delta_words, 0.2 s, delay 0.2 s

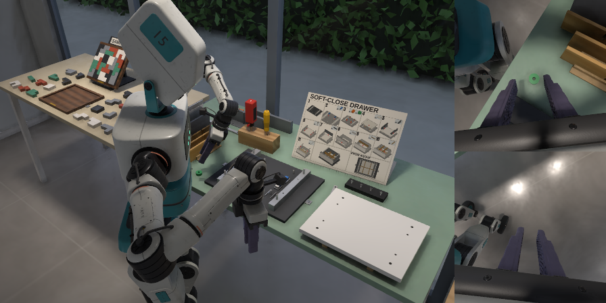R 35 813 757, 0 100 0, 26 0 -96, 25. L -138 939 1370, -46 89 4, 2 -3 100, 50. Base. Camera 1027, -2 56 83, 100 4 0

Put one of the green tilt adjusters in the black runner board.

R right 0 L left 24 down 47 away 10 tipnear 1 cw 8 tipleft 4 B500500500
